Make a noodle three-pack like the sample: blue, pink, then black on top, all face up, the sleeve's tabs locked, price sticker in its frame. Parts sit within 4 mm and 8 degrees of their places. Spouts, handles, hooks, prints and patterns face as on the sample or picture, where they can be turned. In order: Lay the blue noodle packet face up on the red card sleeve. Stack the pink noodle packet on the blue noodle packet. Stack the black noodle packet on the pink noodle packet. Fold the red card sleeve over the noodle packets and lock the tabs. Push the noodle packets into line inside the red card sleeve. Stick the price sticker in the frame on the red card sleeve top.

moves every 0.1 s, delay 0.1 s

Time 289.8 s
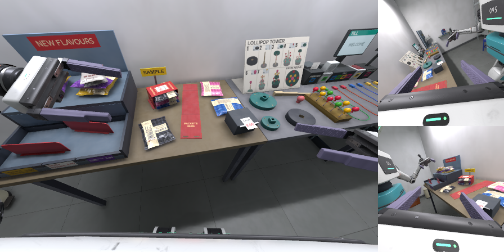C549 R577573297405509531532536587128e621581206 L451550314597522512505527404128e382584250

hold
B504500500
B515500500
B529500501
B543500502
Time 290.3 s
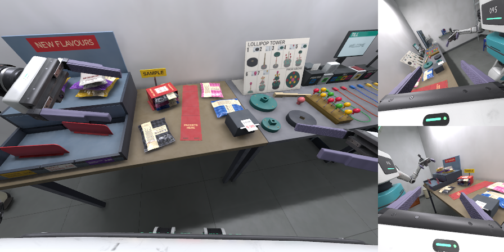C549 R577573298405509531532536588128e621582205 L451550315597522512506527404128e382584249

B552500502
B557500502
B558500502
B555500501
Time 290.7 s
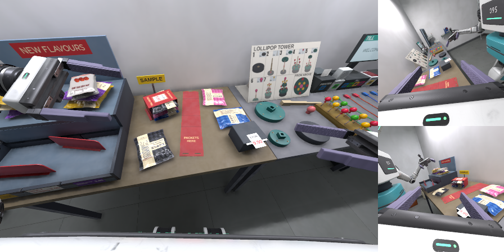C549 R577573297405509531532536587128e621581202 L451550314597523512506527404128e382584247

B548500501
B538500501
B524500501
B510500500
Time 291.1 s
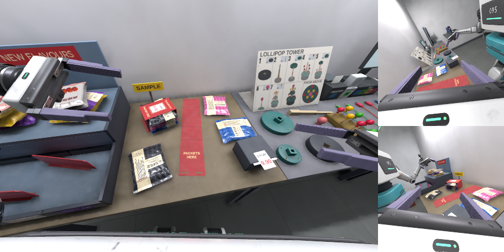C549 R577573297405509531532537587128e621581204 L451550314597523512505526404128e382584248

hold
hold
hold
hold
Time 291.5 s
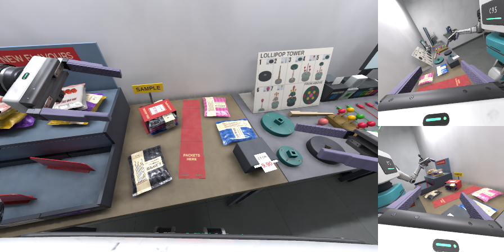C549 R577573297405509531532536588128e621581206 L451550314597522512505527404128e382584250

hold
R496502502498499500500
R490506505496498499497
R480511511492497498500
R471515515488496498494
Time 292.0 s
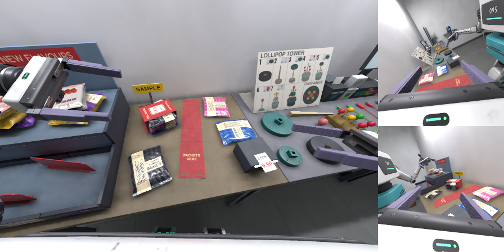C549 R575574298405511529531539587128e622581207 L451550314597522512505527404128e382584250

R462520518485495497500
R456523521483495494495
R455523520483495491500
R457523518483496489495e498500544
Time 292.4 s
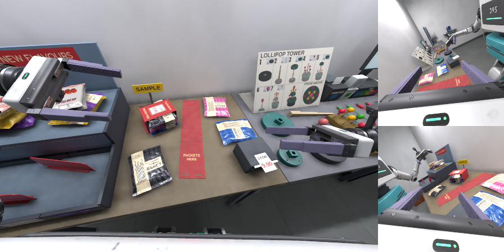C549 R559583306404521518527556579119e627575219 L451550314597523512505527404128e382584250

R457526518483498485500e489511547
R455528519484499481496e485508552
R461530519486502476500e484502551
R471531520488506473496
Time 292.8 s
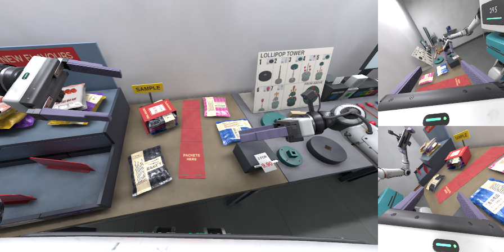C549 R539594314411545505537567564110e623576240 L451550314597523512505527404128e382584250

R485529522492510472500
R498526525496512472500
R512521528500514474500
R522516530504516475500
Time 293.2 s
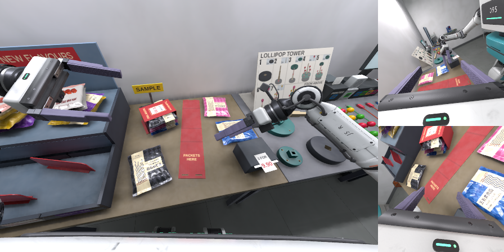C549 R532607323437578506570552549106e616574260 L451550314597523512505527404128e382584250

R533510532507518476500
R541504533509519478500
R542498530510517482500
R538495526510515486500
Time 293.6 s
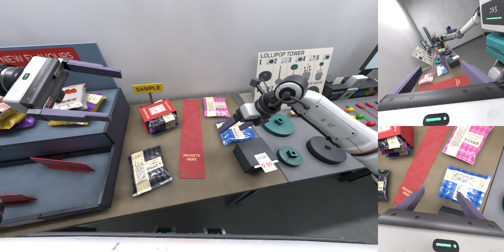C549 R543612336468592523591523533106e613570267 L451550314597523512505527404128e382584250

R529495518508511490500
R519496511505507494500
R509498506502503497500
R503499502
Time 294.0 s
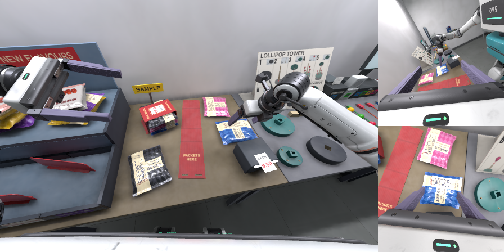C549 R558610346493591540599501514106e614568267 L451550314597523512505527404128e382584250

R500500500
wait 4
R500501499
hold
hold
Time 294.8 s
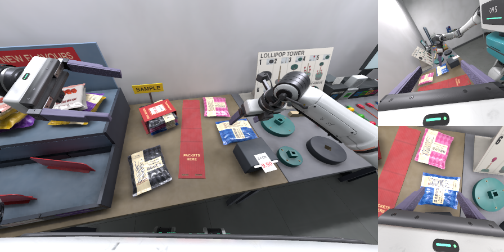C549 R559610346494591540599500514106e614568267 L451550314597522512505527404128e382584250

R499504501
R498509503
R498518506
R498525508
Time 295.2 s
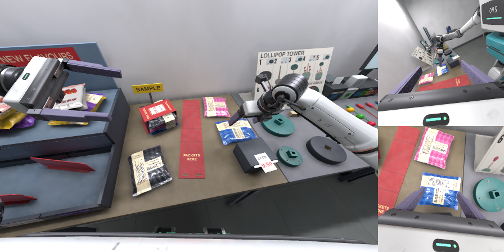C549 R559611346494591540599500514106e613568267 L451550314597522512505527404128e382584250

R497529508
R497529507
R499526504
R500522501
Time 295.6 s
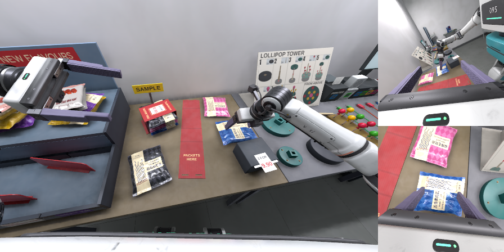C549 R558624350494592540599500514106e611573267 L451550314597523512505527404128e382584250

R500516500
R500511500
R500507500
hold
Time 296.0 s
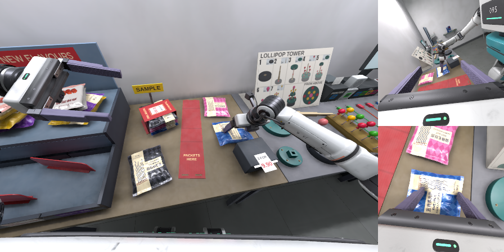C549 R558631351494591540599501514106e610575266 L451550314597523512505527404128e382584250

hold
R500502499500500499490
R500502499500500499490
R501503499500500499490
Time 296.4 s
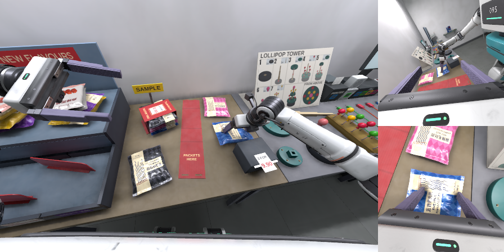C549 R558631351494591541599500514106e610575266 L451550314597522512505527404128e382584250

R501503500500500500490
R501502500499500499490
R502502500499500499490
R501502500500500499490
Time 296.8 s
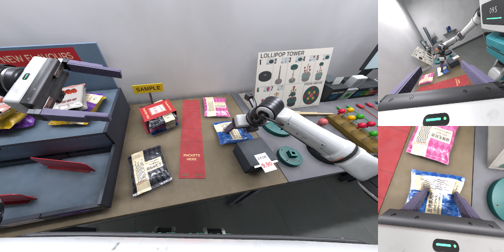C549 R557631351494591540599501514081e610576266 L451550314597522512505527404128e382584250

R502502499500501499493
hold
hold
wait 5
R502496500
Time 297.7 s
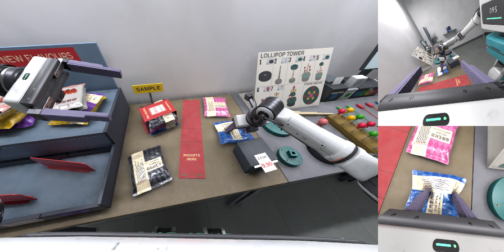C549 R557631351494591541599500514075e610576266 L451550314597522512505527404128e382584250

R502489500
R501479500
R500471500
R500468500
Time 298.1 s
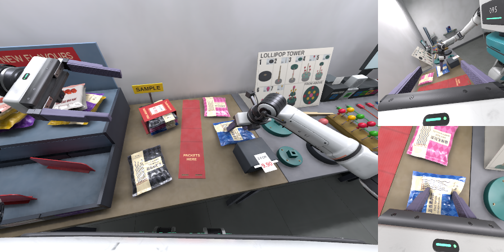C549 R558627351494591541599500514074e610574267 L451550314597523512505527404128e382584250

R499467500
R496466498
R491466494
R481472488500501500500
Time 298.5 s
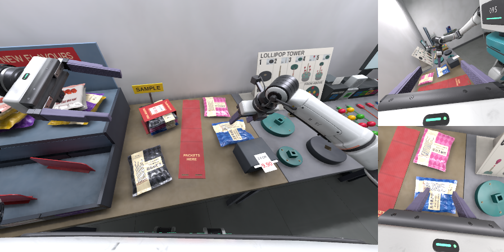C549 R557612350495591541599500514074e611569270 L451550314597523512505527404128e382584250

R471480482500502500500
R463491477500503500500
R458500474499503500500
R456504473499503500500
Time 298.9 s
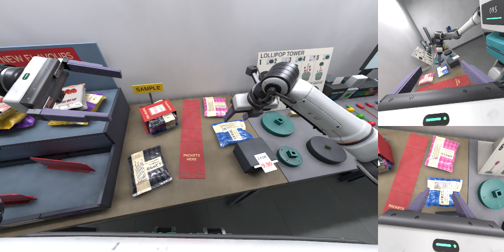C549 R545603343496591541599500511074e606568275 L451550314597523512505527404128e382584250

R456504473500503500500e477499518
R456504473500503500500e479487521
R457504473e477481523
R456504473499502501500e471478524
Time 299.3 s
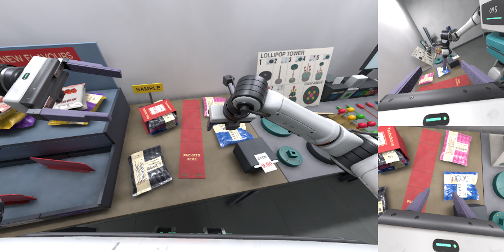C549 R526604330498591541600500506074e595568283 L451550314597523512505527404128e382584250

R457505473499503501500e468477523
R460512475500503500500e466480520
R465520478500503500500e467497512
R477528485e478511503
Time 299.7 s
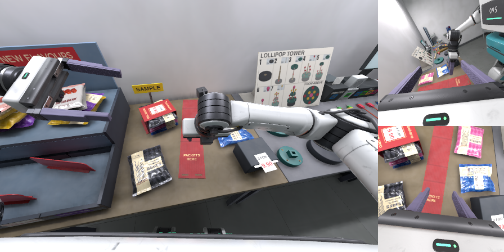C549 R507607319500591542600499502074e581558293 L451550314597523512505527404128e382584250

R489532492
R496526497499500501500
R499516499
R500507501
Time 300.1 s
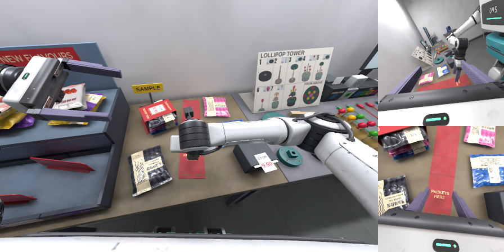C549 R500620314500591541600500500074e575563293 L451550314597523512505527404128e382584250

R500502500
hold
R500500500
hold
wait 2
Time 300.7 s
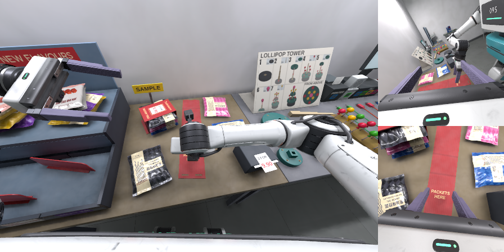C549 R500622314500591541600500500074e575564293 L451550314597522512505527404128e382584250

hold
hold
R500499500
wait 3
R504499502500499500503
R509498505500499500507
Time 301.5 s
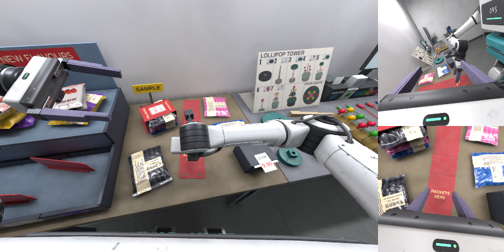C549 R500621314500591541600500500074e575564293 L451550314597522512505527404128e382584250

R517497509500499500500
R525495514500498500515
R533493518500496500500
R539492521500496500509
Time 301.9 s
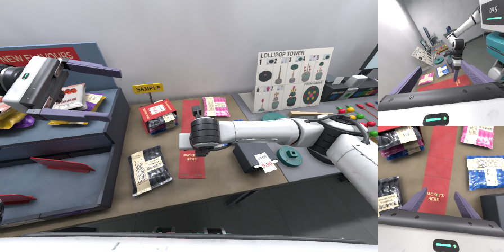C549 R508620318499591541600500503089e583562291 L451550314597522512505527404128e382584250

R542491523500496500500
R543490524500495500506
R544491524500495500500
R544491524500496500500
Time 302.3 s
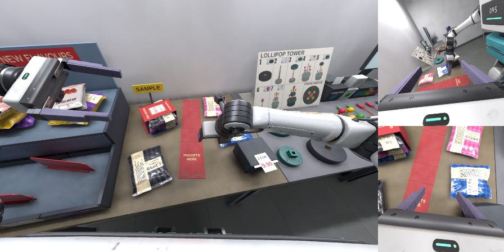C549 R526616328496591540600500510104e601557284 L451550314597522512505527404128e382584250

R543491523500496500500
R541491522500496500500
R535493519500496499500e517488485
R527494516500497499500
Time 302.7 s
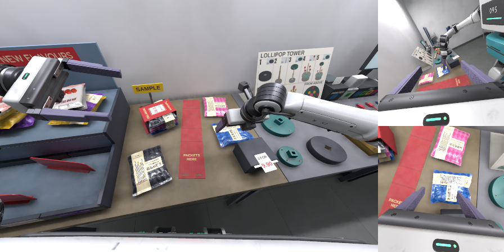C549 R545612339493591540599501517104e614552274 L451550314597522512505527404128e382584250

R519496511501498500500
R512498506
hold
R501500501
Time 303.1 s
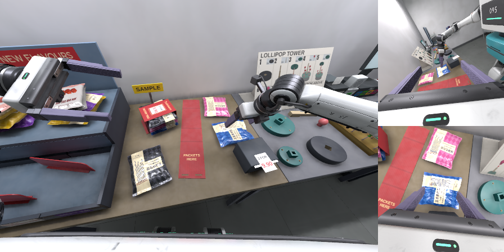C549 R554610344492591540598500520104e618549270 L451550314597522512505527404128e382584250

hold
hold
hold
R499504501
R499509503
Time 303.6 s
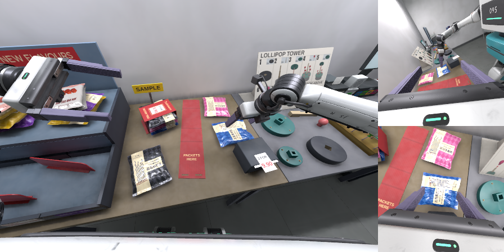C549 R554610344492591540598500520104e618549270 L451550314597523512505527404128e382584250

R499518506499500500500
R498525508
R498528508
R498529507
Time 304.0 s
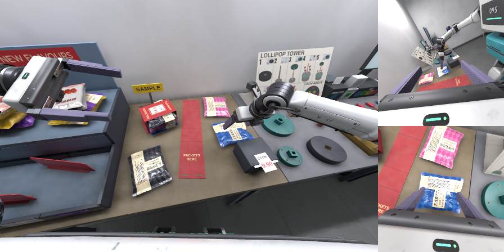C549 R553619347492592539598500520104e616552271 L451550314597523512505527404128e382584250

R499526504
R500521502
R500516500
R500511500
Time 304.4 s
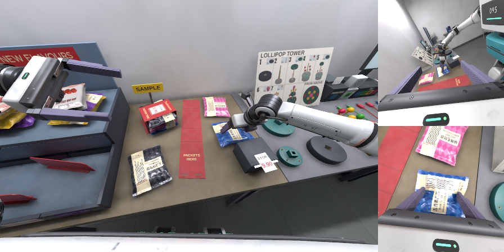C549 R553629349492591540598500520104e614557272 L451550314597523512505527404128e382584250

R500507499
hold
hold
R501503500499500499490
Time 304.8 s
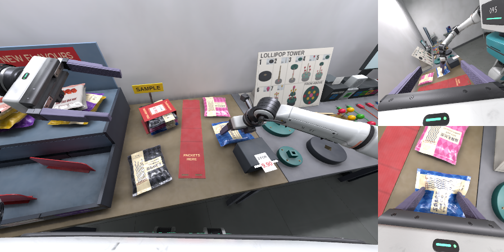C549 R553631349492591540598500520104e614558272 L451550314597523512505527404128e382584250

R501503500499500499490
R500502500500500500490
R500502499500500500490
R500502499500500500490
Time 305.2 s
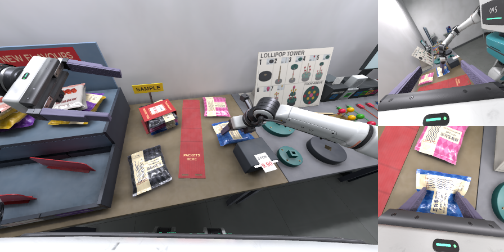C549 R553631349492591540598500520095e614558273 L451550314597522512505527404128e382584250

R500502500500500500490
hold
R501501499499500500490
R501501499499500500490
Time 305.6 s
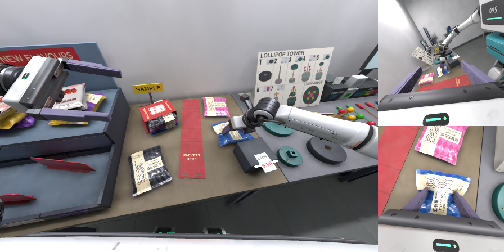C549 R553631349492591540598500520085e614558272 L451550314597522512505527404128e382584250

R501501500500500500490
R500501500500500500494
hold
R500501500499500499494
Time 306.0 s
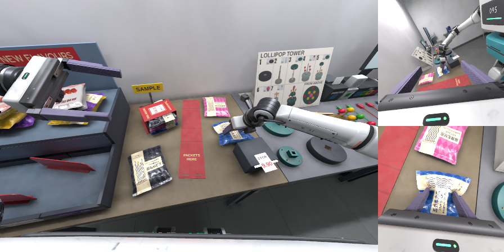C549 R553631349492591540598500520076e614558272 L451550314597522512505527404128e382584250

hold
R500501499500500500500
hold
hold
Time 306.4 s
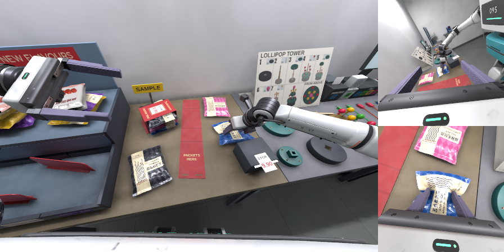C549 R553631349492591540598500520070e614558273 L451550314597522512505527404128e382584250

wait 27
R500496500
R500490500
R500480500
R499472500
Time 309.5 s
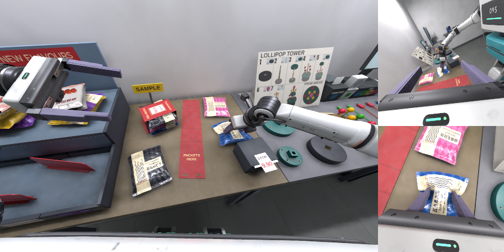C549 R553629349492591540598500520070e614558272 L451550314597523512505527404128e382584250

R500468500e503484502
R500467500
R498467499
R493467496
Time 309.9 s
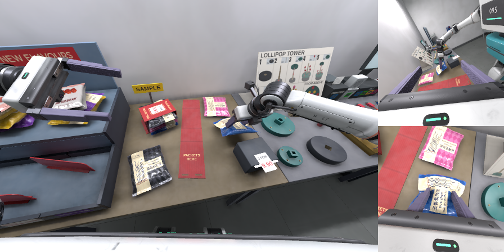C549 R553616349492591540598500520070e615552273 L451550314597522512505527404128e382584250

R485470490500502500500
R475476485500503500500
R467488479500504500500
R461498475500504500500
